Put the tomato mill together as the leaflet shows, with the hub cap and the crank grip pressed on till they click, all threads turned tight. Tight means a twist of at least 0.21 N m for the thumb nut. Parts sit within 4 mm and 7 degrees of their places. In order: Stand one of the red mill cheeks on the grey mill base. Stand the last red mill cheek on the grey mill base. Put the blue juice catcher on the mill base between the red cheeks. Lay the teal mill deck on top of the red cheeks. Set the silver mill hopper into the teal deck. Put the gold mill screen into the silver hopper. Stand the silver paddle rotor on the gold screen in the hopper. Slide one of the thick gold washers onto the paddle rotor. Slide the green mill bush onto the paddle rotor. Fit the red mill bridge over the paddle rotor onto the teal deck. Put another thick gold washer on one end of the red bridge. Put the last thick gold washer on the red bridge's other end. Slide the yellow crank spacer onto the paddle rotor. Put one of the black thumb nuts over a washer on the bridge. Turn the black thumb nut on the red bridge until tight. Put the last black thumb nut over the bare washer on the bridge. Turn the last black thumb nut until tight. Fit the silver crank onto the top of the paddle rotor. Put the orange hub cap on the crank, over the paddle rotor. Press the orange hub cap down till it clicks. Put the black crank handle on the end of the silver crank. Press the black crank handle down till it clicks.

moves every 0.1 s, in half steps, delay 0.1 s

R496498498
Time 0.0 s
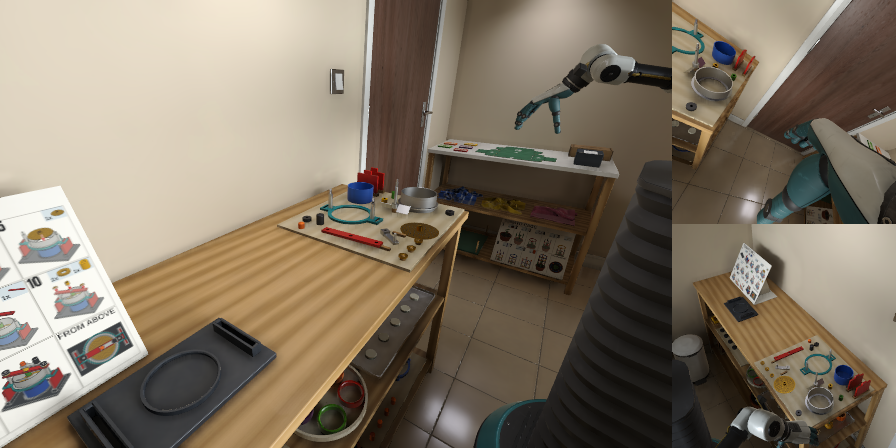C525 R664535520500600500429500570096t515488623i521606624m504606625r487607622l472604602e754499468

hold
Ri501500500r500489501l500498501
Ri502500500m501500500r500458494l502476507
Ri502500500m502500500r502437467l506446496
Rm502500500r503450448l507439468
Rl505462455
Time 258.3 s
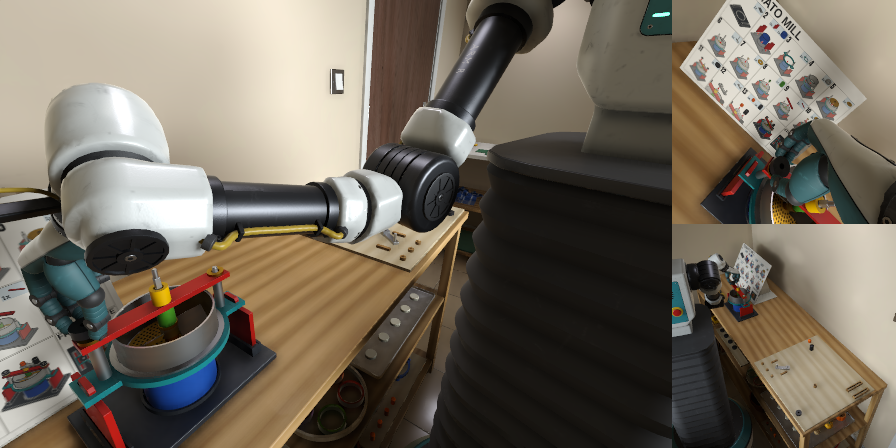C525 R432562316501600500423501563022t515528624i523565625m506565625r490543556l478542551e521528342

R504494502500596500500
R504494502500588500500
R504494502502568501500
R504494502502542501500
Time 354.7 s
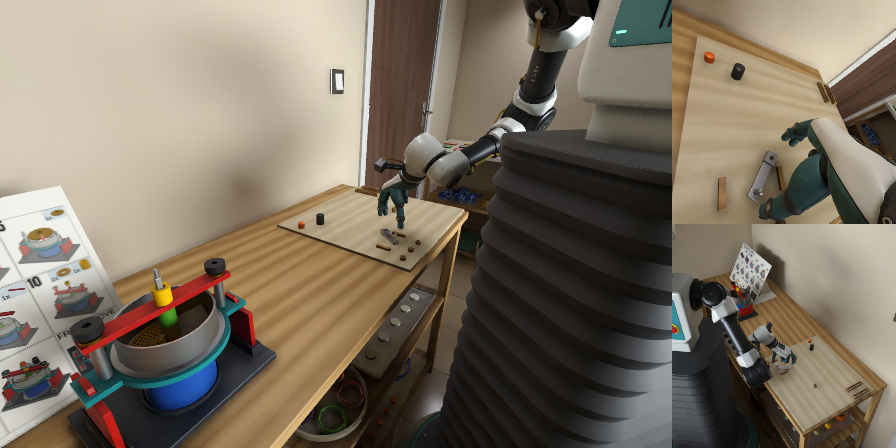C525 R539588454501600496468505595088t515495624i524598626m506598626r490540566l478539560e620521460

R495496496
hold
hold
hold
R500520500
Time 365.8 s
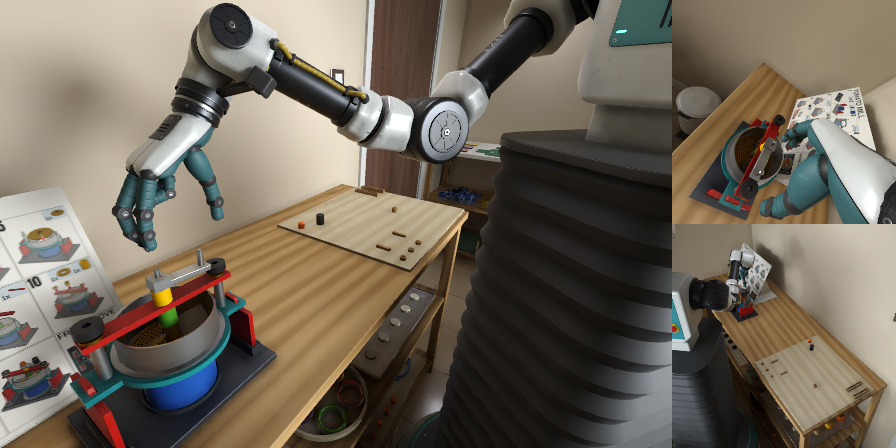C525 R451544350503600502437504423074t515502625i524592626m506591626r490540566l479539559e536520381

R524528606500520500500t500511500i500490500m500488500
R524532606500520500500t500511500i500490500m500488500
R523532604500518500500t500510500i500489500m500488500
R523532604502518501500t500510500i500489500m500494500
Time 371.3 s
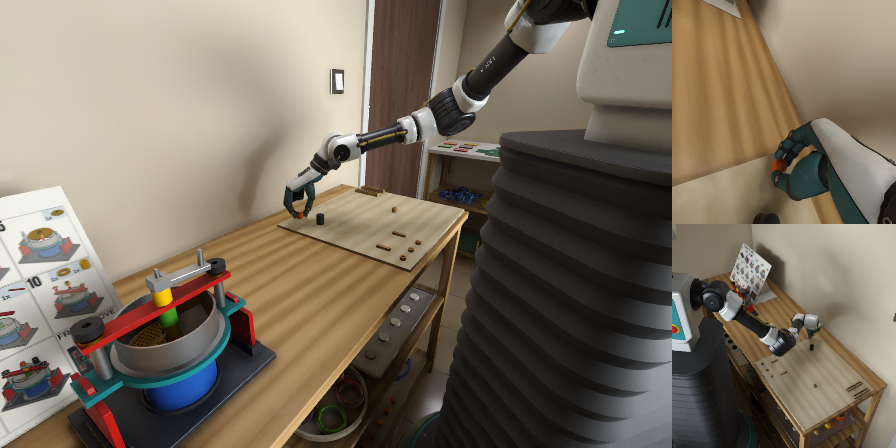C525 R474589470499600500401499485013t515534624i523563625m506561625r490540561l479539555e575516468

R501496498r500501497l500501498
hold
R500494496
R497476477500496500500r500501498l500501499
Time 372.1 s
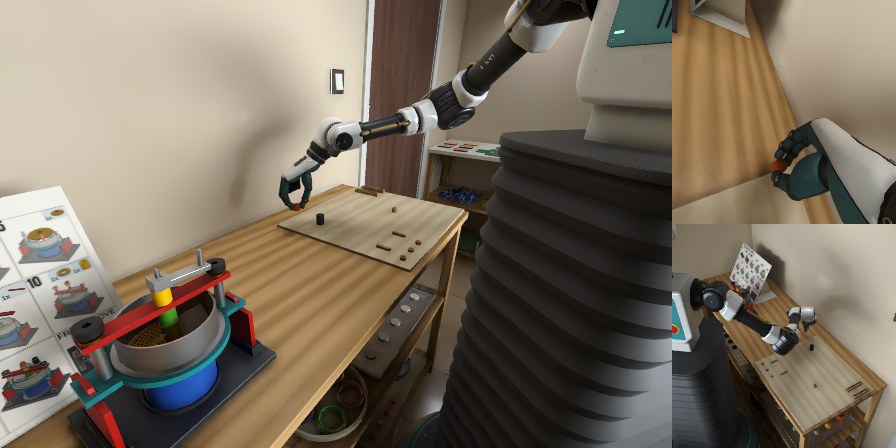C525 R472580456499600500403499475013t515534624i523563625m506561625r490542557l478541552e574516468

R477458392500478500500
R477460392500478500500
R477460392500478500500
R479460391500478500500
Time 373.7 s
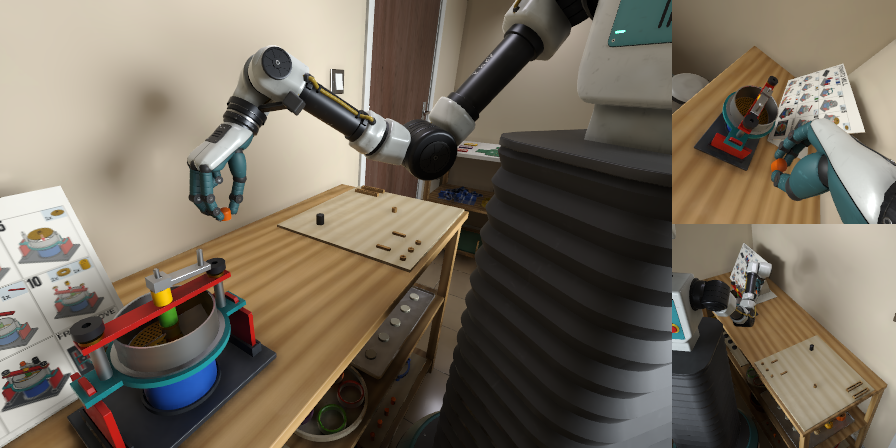C525 R452549368500600500437500422013t515534624i523563625m506561625r490542557l478541552e539528397

R481460394499478502500
R481460392499478502500
R482464394500478500500
R482476401500480500500i500495499r500501499
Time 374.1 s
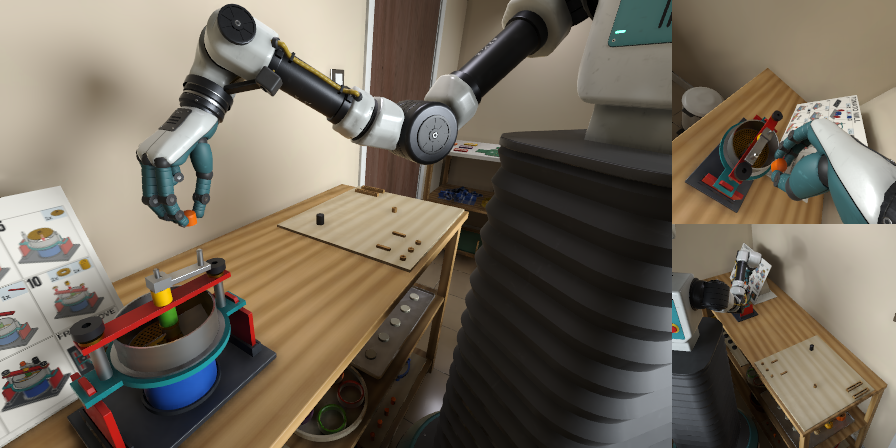C525 R447542347500600500451500413013t515534624i523563625m506561625r490542557l478541552e532516381

R484496410499482502500m500494498l500501499
R491522440499488502500t500509498
R497538471499494502500t500511497i499495498
R499530491r499501500
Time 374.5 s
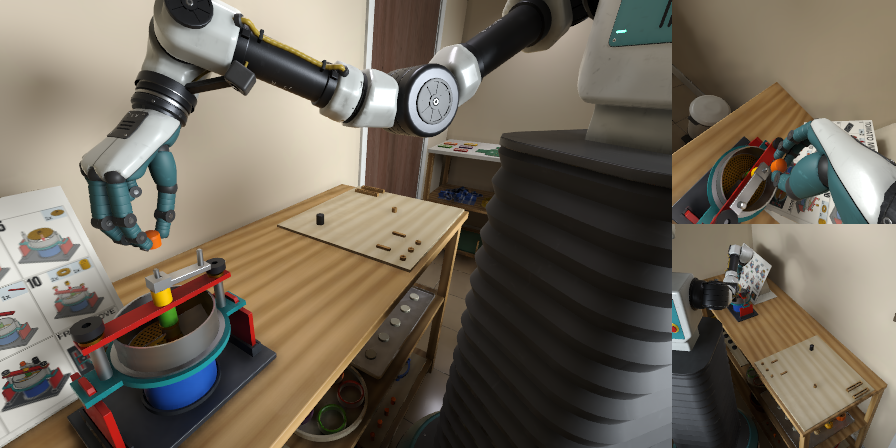C525 R444546333499600500459500409012t515534625i524562625m506560625r490543556l478542551e528507374

Rt500508498i499497499m500496498
hold
hold
hold
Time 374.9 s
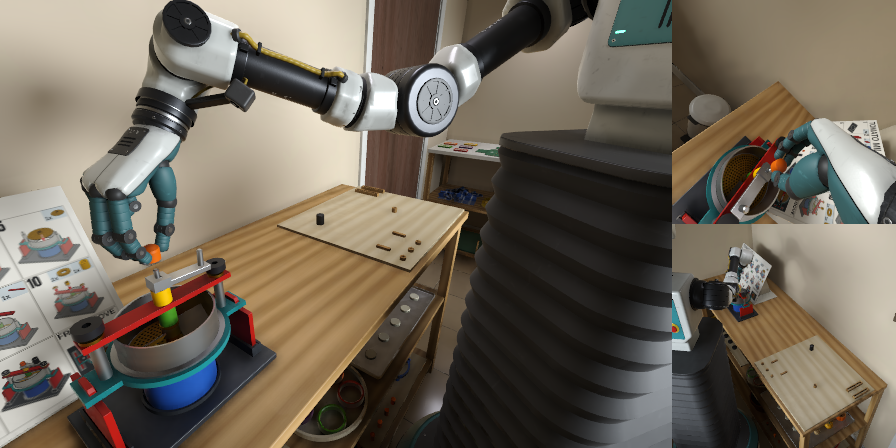C525 R444547333499600500459499409013t515534625i524562625m506560625r490543556l478542551e528507374

hold
R504496500
hold
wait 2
R503502497
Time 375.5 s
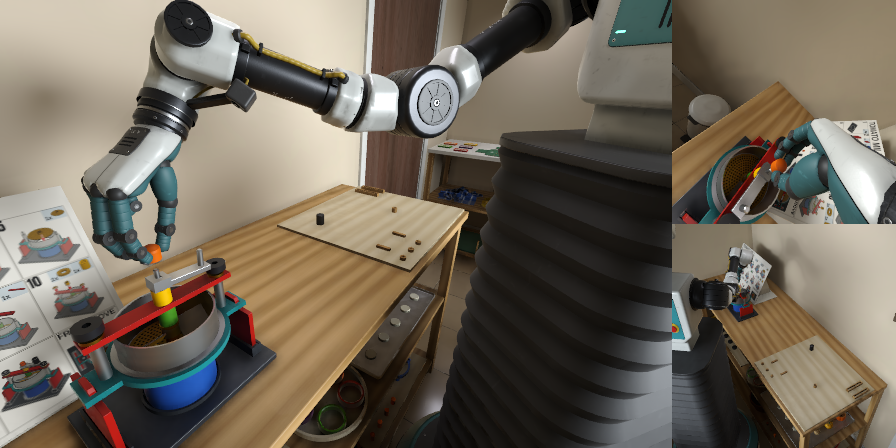C525 R444547333499600500459499409013t515534625i524562625m506560625r490543556l478542551e529508374

R503508497498500499500
R503514497
R502518501
R503520499
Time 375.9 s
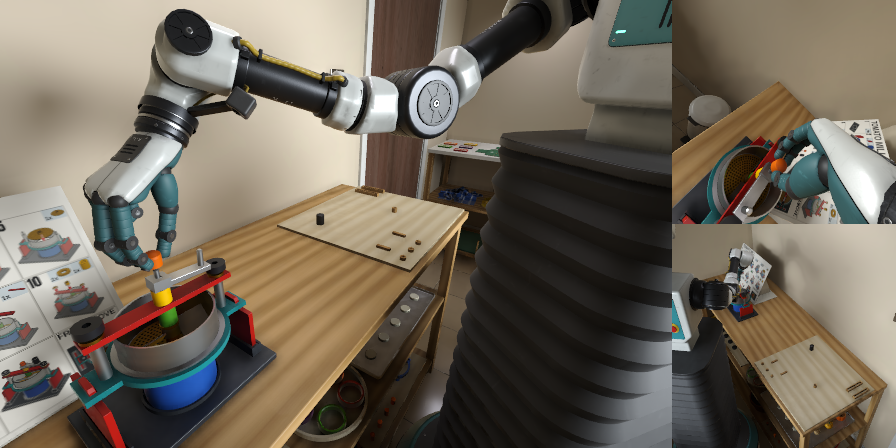C525 R444550333499600499459499409013t515534625i524562625m506560625r490543556l478542551e529508375

R503518499
R503510499
hold
hold
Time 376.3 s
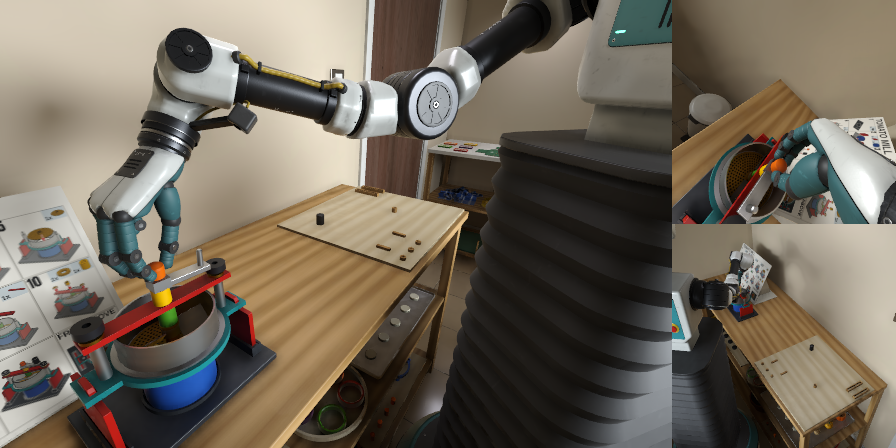C525 R444553333499600499459499409013t515534625i524562625m506560625r490543556l478542551e529508375

R503496497
Rt501506498i500497499
Rt500502500i500499500m500499500
Rt500499500i500501500m500501500
Rt500497500i500504500m500504500
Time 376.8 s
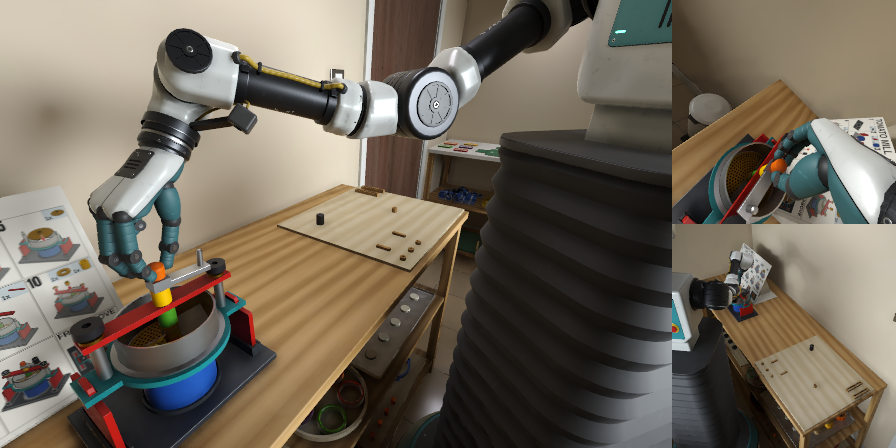C525 R444553333499600499459499409014t515532625i524562625m506561625r490543556l478542551e529508375

Rt500496500i500505500m500504500
Rt500497500i500503500
Rt500497500i500499500r500498502l500499502
Rt500499500i500499500r500498504l500499503
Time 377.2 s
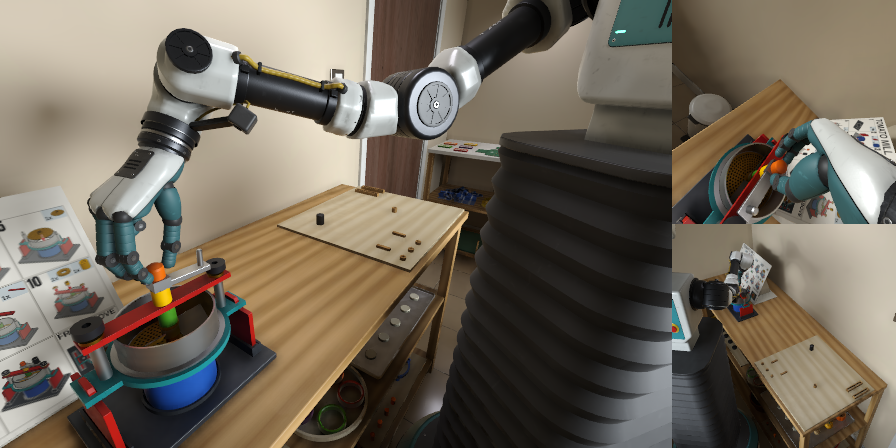C525 R444553333499600499459499409022t515529625i524566625m506565625r490543556l478542551e529508375

R503494499r500498507l501498506
R501480498503500499500l501499504
R502466496t500507499i500496500m500495500r500499506l501499505
R502470494503500499500
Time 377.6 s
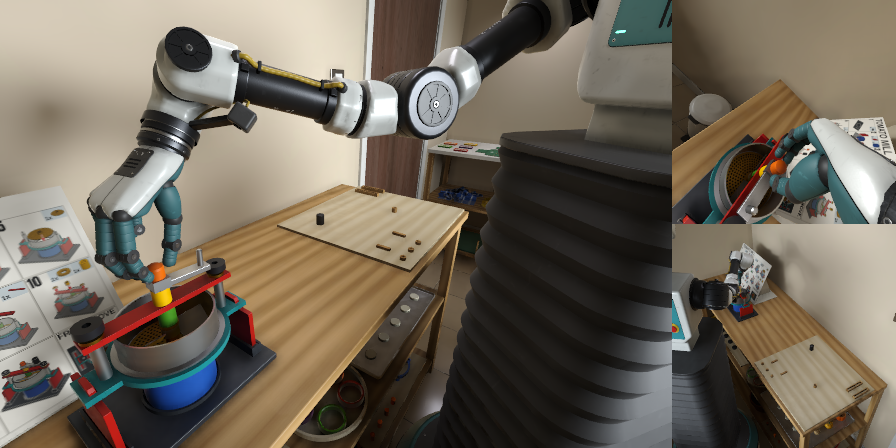C525 R444551333500600500459500409022t515528625i524565625m507565625r490541563l478540557e528507374

Rt500506500i500495500m500495500
R503496499t500504500i500495500m500495500
Rt500504500i500495500m500495500
Rt500505500i500495500m500495500
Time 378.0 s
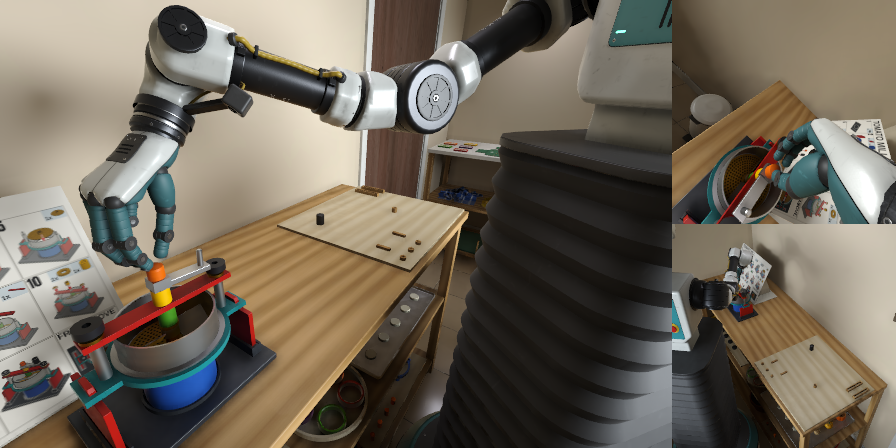C525 R444549332500600500459501409008t515536624i524559625m507558625r490540566l479539559e528506374

Rt500504500i500495500m500495500
Rt500504500i500495500m500495500
Rt500501500i500499500m500499500
R503506499t500508498i499496499m499496498r500500499
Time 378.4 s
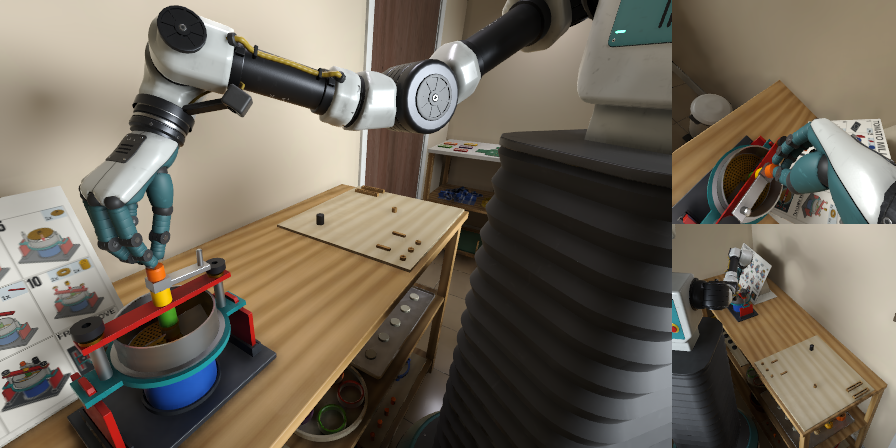C525 R444549332500600500459501409000t515540625i524553626m507552626r490540566l479539559e528506374

R503514499t501516494i498493497m499493496r500500497l500500498
R504520500t502522490i497489495m499489494
R504526500t502515494i498493497m500494497r500500497l501500497
R505534498t501508497i499497499m500497499r500500497
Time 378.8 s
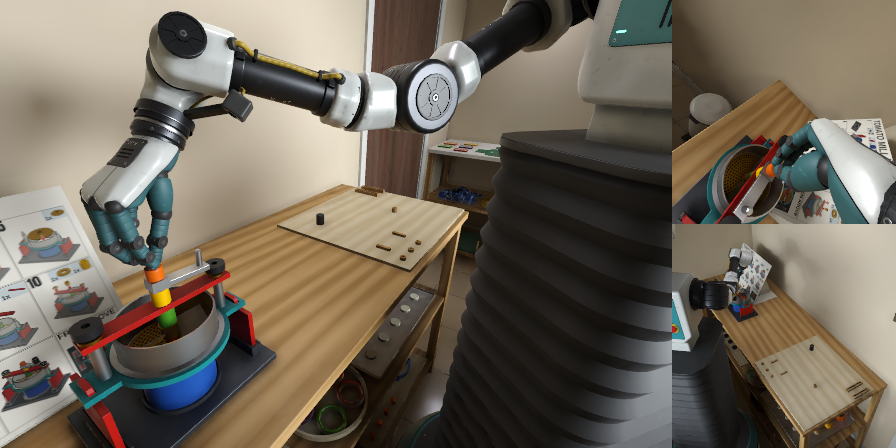C525 R444550333499600500459500409000t515544624i523551625m506549624r490540563l478540557e528506374

R505540498t500505499i499498500m500498500l501501498
R505542498t500505498r500501498l500501499
Rr500501499
Rr500501500
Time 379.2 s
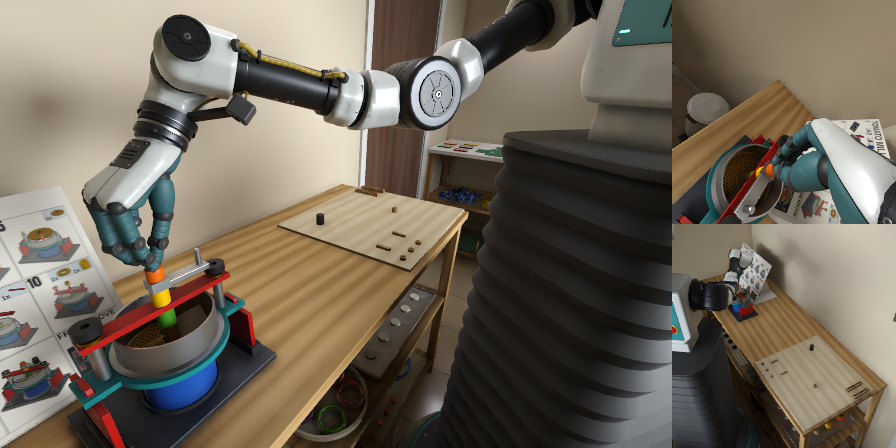C525 R444550332498600500459499409000t515542624i523552626m506548624r490540561l479540555e527505374

Rl500499501
Ri500497498r500500501
hold
hold
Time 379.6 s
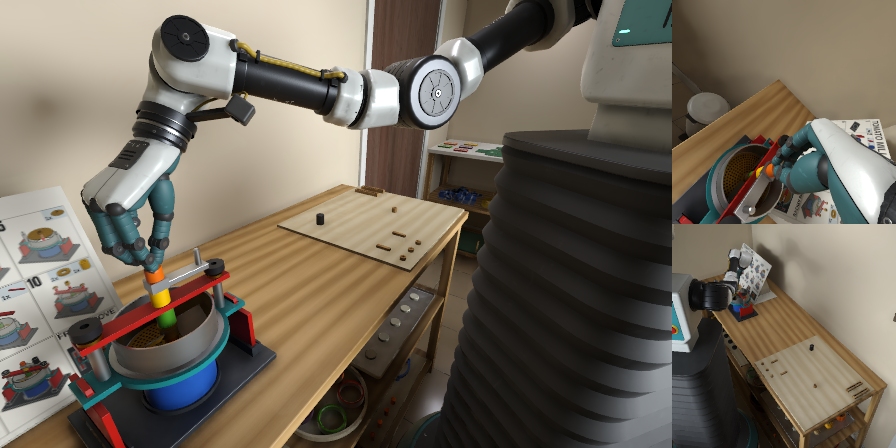C525 R444550332498600500459500409000t516541624i524553626m506547623r490541561l478540556e527505374

hold
R505544498
R505546498
R507550499
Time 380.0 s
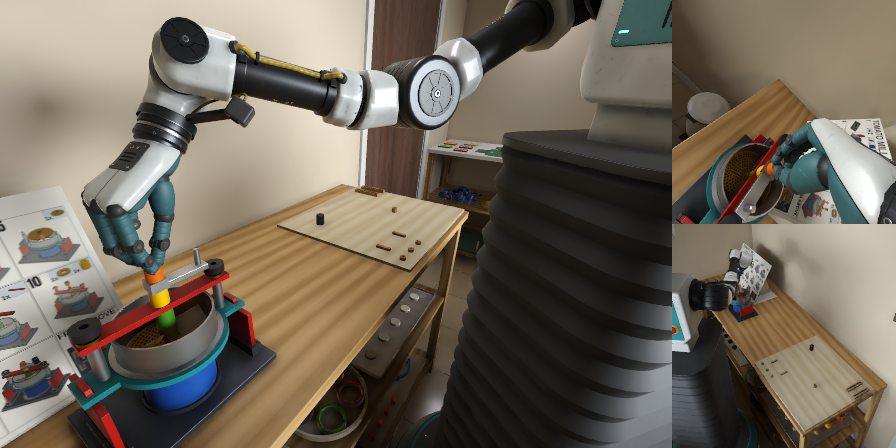C525 R443551332498600500459499409000t516541624i525554625m506546622r490541562l478540556e527505374

R507552499
hold
hold
hold
